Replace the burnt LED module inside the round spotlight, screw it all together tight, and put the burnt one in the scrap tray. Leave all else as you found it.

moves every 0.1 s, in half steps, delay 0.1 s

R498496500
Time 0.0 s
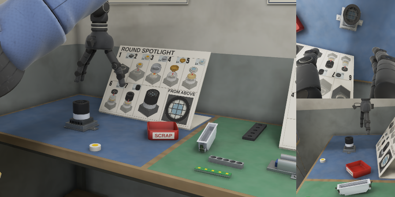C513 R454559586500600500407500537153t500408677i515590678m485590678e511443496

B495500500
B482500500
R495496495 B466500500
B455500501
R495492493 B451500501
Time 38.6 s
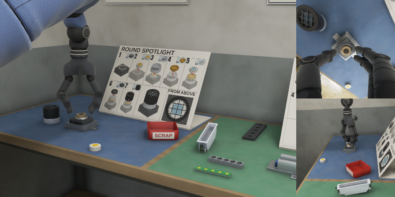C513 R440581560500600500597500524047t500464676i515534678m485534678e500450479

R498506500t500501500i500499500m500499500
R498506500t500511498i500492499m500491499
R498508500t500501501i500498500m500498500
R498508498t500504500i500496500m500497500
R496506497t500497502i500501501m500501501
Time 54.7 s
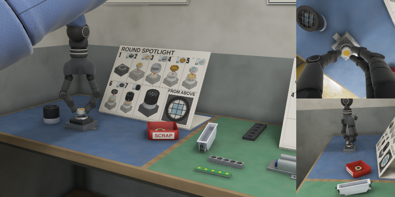C513 R440580560500600500597500524024t500477676i515523678m485523678e504455480

R496500499
R496504499
R496506499
R498508500
R498508500
R498508500
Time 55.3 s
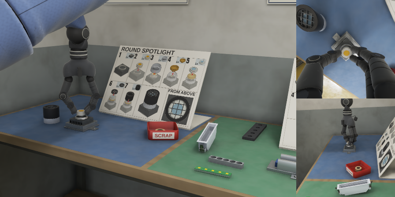C513 R440581560500600500597500524024t500477676i515523678m485523678e504456480

R496508499
R496510497
R498506498
R498496500
hold
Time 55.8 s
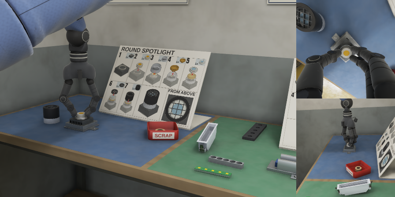C513 R440583560500600501597499524024t500477676i515523678m485523677e504457481

hold
R496498497
hold
hold
Rt500505499i500496499m500497499
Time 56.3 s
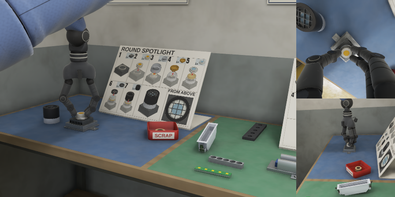C513 R440583560500600500597500524024t500477676i515523678m485523678e504457481

Rt500501500i500499500m500499500
Rt500499500i500501500m500501500
Rt500498500i500503500m500503500
Rt500497500i500504500m500504500
Rt500494500i500507500m500507500
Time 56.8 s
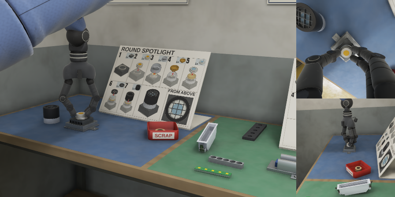C513 R440583560500600500597500524028t500474677i515524678m485525678e504457481

Rm500505500
hold
hold
Rt500499500
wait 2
R498480498t500493500i500506500m500507500
R494464501t500485500i500514500m500515500
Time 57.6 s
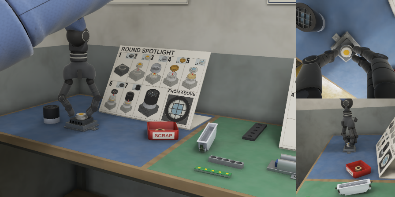C513 R440583560500600500597500524040t500468677i515531678m485530678e504458481

R469454513t500485500i500514500m500515500
R442458526
R420472538i500505500
R409490542e437494564
R407498542e437498564
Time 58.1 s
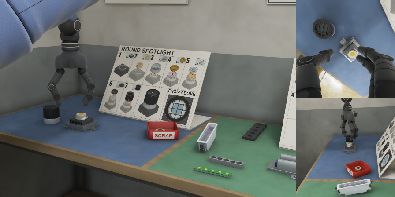C513 R430575565500600500597500524070t500453677i515545678m485545678e497453486

R416498535e443504557
R436498527e460508541
R454500520e472508529
R475498512e487506516
R489500502e497506506
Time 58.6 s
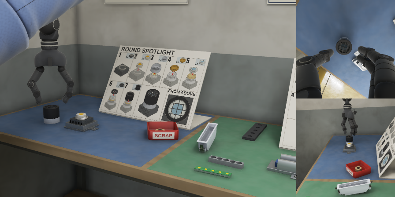C513 R411575574501600500597500523071t500452677i515546678m485546678e482452499

R496498499
hold
hold
hold
hold
R496510499t500502499i500499500m500499500
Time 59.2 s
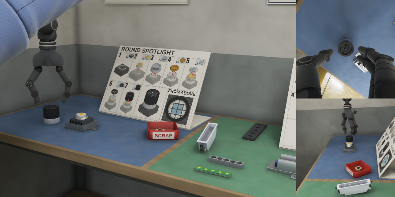C513 R410575574500600500597500524071t500452677i515546678m485546678e481453500

R496522501t500505499i500496500m500497500
R496534501t500501500i500499500m500499500
R496538499t500504500i500496500m500496500
R496536497t500500501i500499500m500499500
R498526500
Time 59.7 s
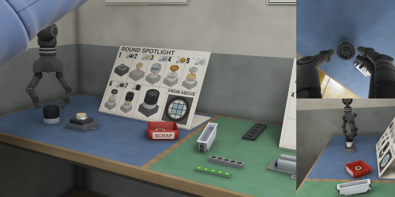C513 R410582575500600500597500524066t500455676i515544678m485544678e482457502

R498516498t500499500
R496508497
hold
R498498500
hold
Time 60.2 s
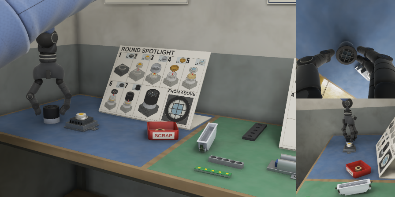C513 R409586575500600500597500524065t500455677i515543678m485543678e482459504

R498498500
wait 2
Rt500508500i500492500m500492500
Rt500512500i500488500m500488500
hold
Rt500504499i500496499m500497499
Rt500512496i500491497m500492498
Rt500521493i500484495m500485496
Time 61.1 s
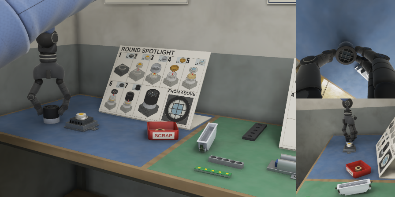C513 R410586575500600500597500524051t500462677i515536679m485536678e482460504

R498492500t500522493i500483496m500484496
R498484500t500524493i500481495m500481495
R498474498t500523493
R496466497
R503450494
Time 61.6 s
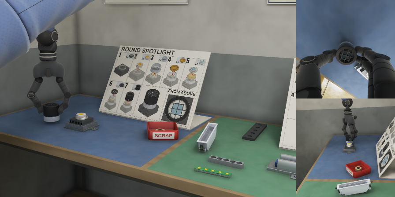C513 R410585575500600500597500524049t500464676i515535678m485536678e482458503

R516434491e510466469
R538438481e524466456
R561458469e544480447
R576480461e555494445
R583490460e560500442
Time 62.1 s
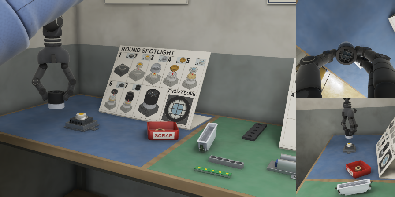C513 R417571571500600501597500524049t500464676i515535678m485536678e487451493

R576496463e555504445
R567500466498500500500e548508452
R554502471e538508462
R539504479e527508475
R523504488
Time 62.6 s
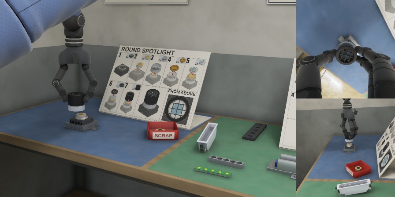C513 R437571562499600500597501524049t500464676i515535678m485536678e501451479

R509504494
R500500498
hold
hold
R496498499
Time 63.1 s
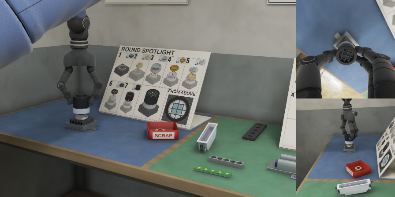C513 R440573560500600500597500524049t500464676i515535678m485536678e503452477

R496502499
R496506499
R498508500
R498508500
R498508500
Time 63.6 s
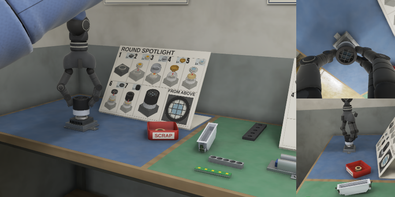C513 R440575560500600500597500524049t500464676i515535678m485536678e503453478

R496508497
R496508497
R498506500
R498496500
hold
hold
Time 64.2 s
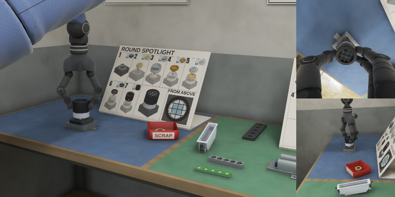C513 R440577560500600500597500524049t500464676i515535678m485535677e503454479

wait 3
R498496500500502500500
R498496498500516500500
R498496498500532500500
R498496498500552500500
R498498500500570500500
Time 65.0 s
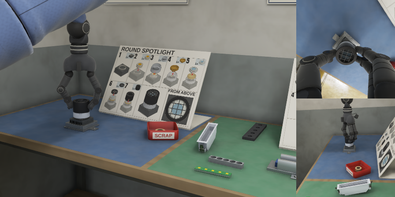C513 R440577560500600500599500513049t500464676i515535678m485535677e504455479

R498498500500584500500e509520504
R496496499500596500500
R498496498500602500500
R498498498500602500500e512524502
R498498500500600500500
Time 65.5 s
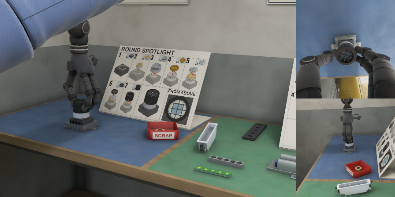C513 R440577560500600500574500432049t500464676i515535678m485535677e507460480

R498496498500600500500
R498498498500598500500e509520504
R498498498500598500500
R498498498498598500500
R498498498498598502500e508522503
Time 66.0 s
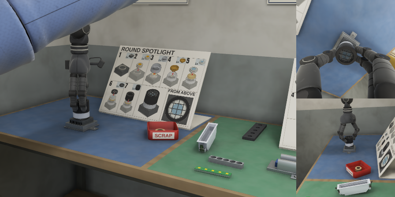C513 R441577560500600500501500400049t500464676i515535678m485535677e509465480

R498496498500596500500
R498496498500594500500
R496498497500594500500e504508501
R496496497500594500500e492482499
R496496497498596500500e494486499
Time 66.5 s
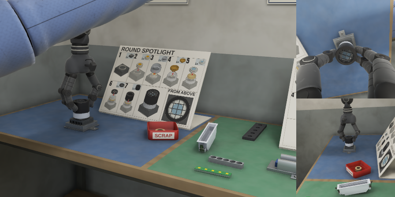C513 R441577560500600500419500442049t500464676i515535678m485535677e511469481

R498496498500598502500
R498498498500596502500e510520500
R498498498500596500500
R496496497498596500500e494490501
R496496497500594500500e492482497
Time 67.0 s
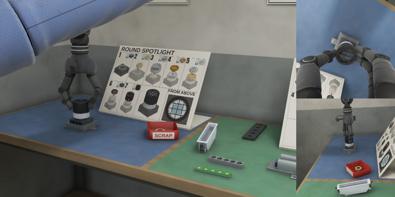C513 R441577560500600500403500526049t500464676i515535678m485535677e511469481

R496496497500594500500
R496496497500596500500e508516501
R498498498500598500500
R496496497500596500500e506514501
R496496497500594500500e494486497
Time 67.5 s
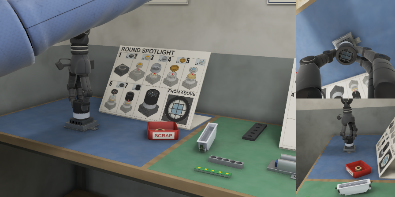C513 R441577560500600500458500591049t500464676i515535678m485535677e511469481

R496496497500594500500e492480497
R496496497500596500500
R498496500500582502500
R498496500500548502500e504510501
hold
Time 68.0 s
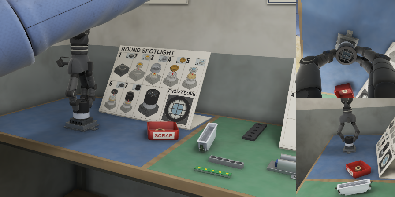C513 R441577560499600500535500594049t500464676i515535678m485535677e511469480

hold
R498498498t500519495i500484497m500484497
Rt500508498i500493499m500493499
Rt500499500i500501500m500501500
Rt500498500i500502500m500502500
Rt500497500i500503500m500503500
Rt500497500i500503500m500503500
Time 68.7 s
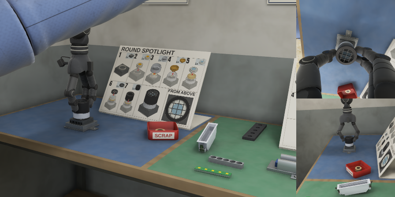C513 R440577560499600500537500593052t500463676i515537678m485537678e511468480

hold
Rm500501500
R496496499500498498500t500498500
R496496499500480498500m500501500e486472499
R498498500500456500500i500501500e483460495
R498496500500430500500
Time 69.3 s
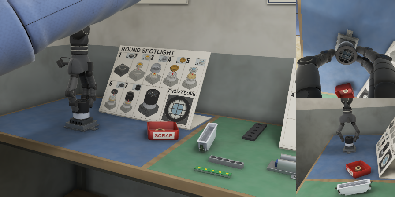C513 R441577560500600500532500595059t500459676i515540678m485540678e509466480

R498498498500412500500e492484497
R498496500500404500500
R498496500500402500500e490482498
R498496500500402500500
R498496500500404498500e492484499
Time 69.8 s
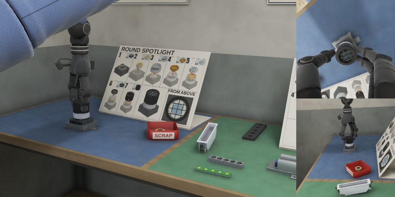C513 R441577560500600500457500590060t500458676i515541678m485540678e506459479

R498498500500404500500e490484500
R498498500500404500500
R498496500502408500500e500500500
R498496500502408500500
R498498500500406498500
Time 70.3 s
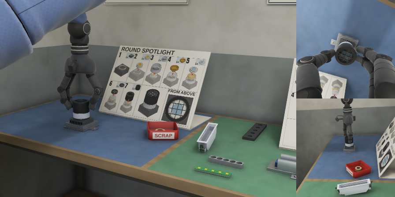C513 R441577560500600500401500517060t500458676i515541678m485540678e504455479

R498498502500404498500e487484502
R496498501500400500500
R496496499500400500500e489480496
R498496500500400500500
R496496499500398500500e484478499
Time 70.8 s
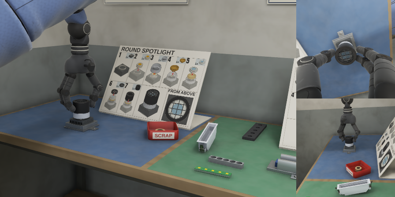C513 R441577560500600500426500433060t500458676i515541678m485541678e501450478

R498498500502398498500
R496496499502396500500e484478497
R498498500500398500500
R496498499500398500500e482478501
R496498499500400500500
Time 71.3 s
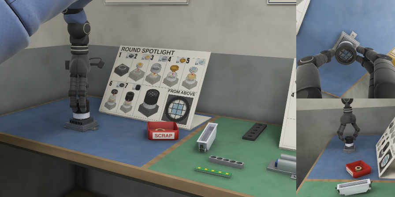C513 R441577560500600500501500400060t500458676i515541678m485541678e497444478

R496496497502398500500
R496496499502398500500e480478498
R498496498500398498500
R496498497500402498500
R496498499500436500500
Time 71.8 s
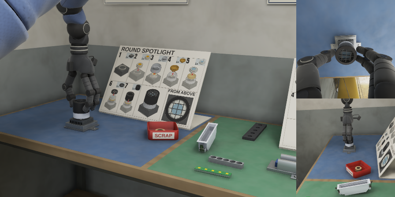C513 R440577560500600500585500448060t500458676i515541678m485541678e490437477

R498498500500472500500
R498498498
hold
R496496499500502500500t500503500i500497500m500497500
R496496499500504500500t500510500i500490500m500490500
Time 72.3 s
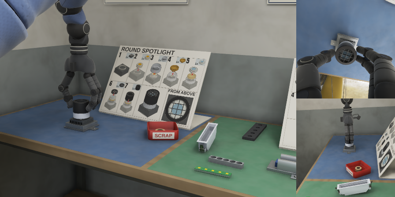C513 R440577560500600500594500467060t500458676i515541678m485540678e489435477

R498498500500504500500t500505500i500496500m500496500e514516503
R498498498500504500500t500501500i500499500e516518501
R498498498500506500500t500507499i500494499m500495499e512512502
R498498500500522500500t500517496i500487497m500488497e509510504
R498498500500544500500t500524493i500481495m500482496
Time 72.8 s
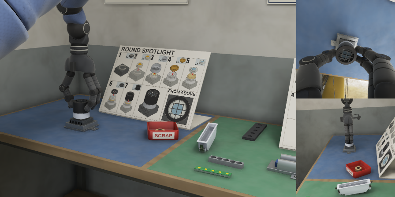C513 R440577560500600500593500464053t500462676i515537678m485536678e491437477

R498498500500570500500
R498498500500590500500t500524493i500480495m500482496e520528504
R498498500500600500500
R500496498500602500500
R500498498500602500500e520528504
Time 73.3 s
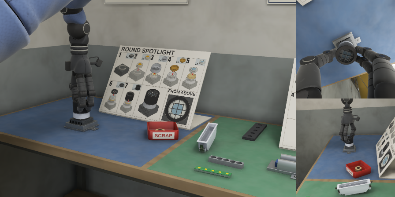C513 R440577560500600500552500414049t500464676i515536678m485535678e495442477

R498498500500604500500
R498498500498602500500
R498498498498602500500e515526507
R498498498500602500500
R498498498500602498500e515524505
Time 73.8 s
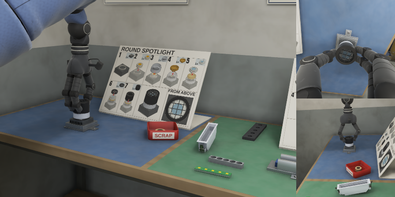C513 R441577561500600500453500412049t500464676i515535678m485535678e500449478

R499498496498602500500
R498498498498600500500e513524505
R498498498500598500500
R497498495500598500500e514524503
R497496495500598500500
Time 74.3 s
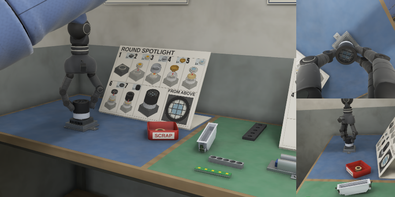C513 R441577560500600500401500484049t500464676i515535678m485535678e504455479

R496498497500596500500e511522504
R496498497500598502500
R496498497500598502500e509522504
R496498497500600500500
R494498497500598500500
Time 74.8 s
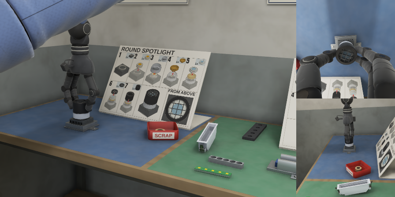C513 R441577560500600500420500559049t500464676i515536678m485535678e507460479

R494498497500598502500e512524502
R496498497500598502500
R496498499500598500500e508518503
R496498499500596500500
R496496499500588500500
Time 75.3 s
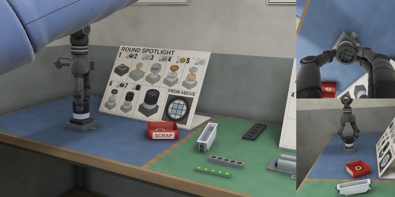C513 R441577560500600500505500600049t500464676i515536678m485535678e509465480

R496496499500554500500
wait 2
Rt500522493i500482496m500483496
Rt500511497i500491498m500492498
Rt500499500i500500501m500500501
Rt500498500i500501500m500502500
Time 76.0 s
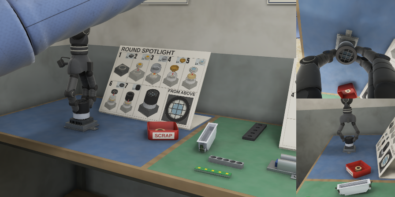C513 R441577560500600500537500593050t500463676i515536678m485536678e510468481

Rt500497500i500503500m500503500
Rt500497500i500504500m500504500
Ri500503500m500503500
Rt500498500
hold
R498498498500484500500t500499500m500501500e491474494
R498498498500460500500e483456491
R496496497500434500500e485462493
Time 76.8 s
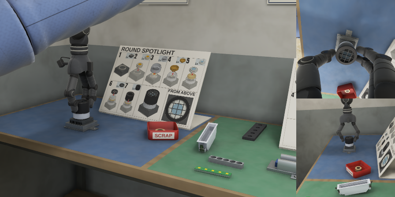C513 R441578560500600500533500594059t500459676i515541678m485540678e509466480

R498498498500416500500
R500498500500406500500e494486497
R500498500500404500500
R498496500500404500500e491482496
R496496499500404500500
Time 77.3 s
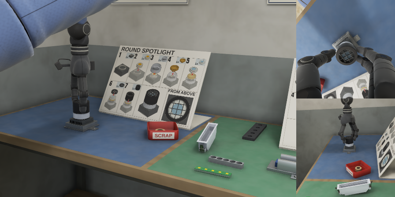C513 R441578560500600500460500592060t500459676i515541678m485540678e506458479

R498496500500408500500
R498496500500410500500
R498496502502406500500
R498498502502402498500
R498498500500402498500
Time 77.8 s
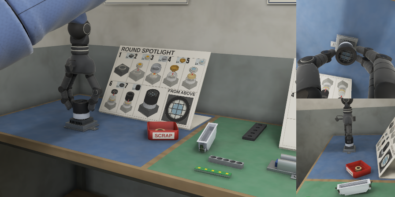C513 R441577560500600499408500538060t500459676i515541678m485540678e504454478

R498498500500404500500e490484500
R498496500500402500500
R498496500500400498500e486480499
R496498499500398500500
R496498499500398500500e484478499
